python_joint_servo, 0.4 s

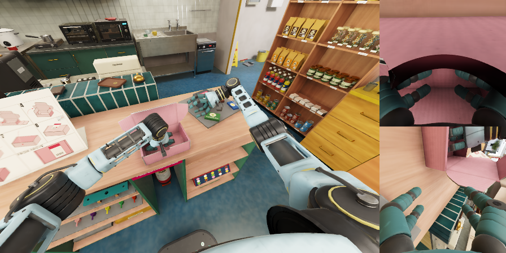R joints 60 29 -24 40 96 -92 -93, 628 -232 978, 15 86 -49, -8 50 86, 72, tips 18 -44 132, 19 44 131, -19 44 131, -19 -44 131. L joints 64 7 -75 78 43 -88 -22, 545 -17 865, 34 3 -94, -6 100 1, 32, tips 18 25 110, 19 -23 109, -19 -28 113, -19 27 112. Torso joints 684. Base. Head -20 45. Camera 129 -28 1387, 66 -24 -71, -34 -94 0
right.servo_j([1.055, 0.507, -0.410, 0.691, 1.669, -1.612, -1.625])
right.gripper.move(0.072)
right.move_thumb(0.018, -0.044, 0.132)
right.move_index(0.019, 0.044, 0.131)
right.move_middle(-0.019, 0.044, 0.131)
right.move_ring(-0.019, -0.044, 0.131)
left.servo_j([1.116, 0.128, -1.301, 1.357, 0.757, -1.538, -0.376])
left.gripper.move(0.032)
left.move_thumb(0.018, 0.025, 0.110)
left.move_index(0.019, -0.023, 0.109)
left.move_middle(-0.019, -0.028, 0.113)
left.move_ring(-0.019, 0.027, 0.112)
torso.move(0.684)
base.move(0.000, 0.000, 0.000)
head.move(-0.343, 0.786)

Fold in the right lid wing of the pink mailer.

right.servo_j([1.043, 0.478, -0.523, 0.817, 1.493, -1.465, -1.543])
right.move_thumb(0.018, -0.043, 0.131)
left.servo_j([1.107, 0.129, -1.308, 1.355, 0.745, -1.520, -0.369])
left.gripper.move(0.039)
left.move_thumb(0.019, 0.027, 0.112)
left.move_index(0.019, -0.027, 0.112)
left.move_middle(-0.019, -0.027, 0.112)
